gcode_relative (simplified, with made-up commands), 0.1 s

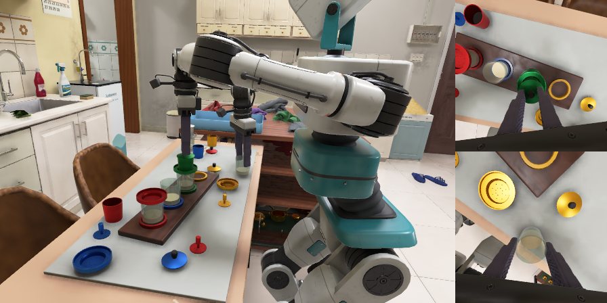R 286 -211 67, -8 -4 -100, 42 -91 0, 58. L 465 -28 161, 0 0 -100, 26 -97 0, 25. Base. Camera 300 789 439, 4 -95 -32, -100 -6 4

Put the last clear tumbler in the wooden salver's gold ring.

T1 G91 G1 X0.1 Y0.0 Z1.5 A0.0 B0.0 C0.0 S53.8
T2 G91 G1 X0.0 Y0.0 Z2.4
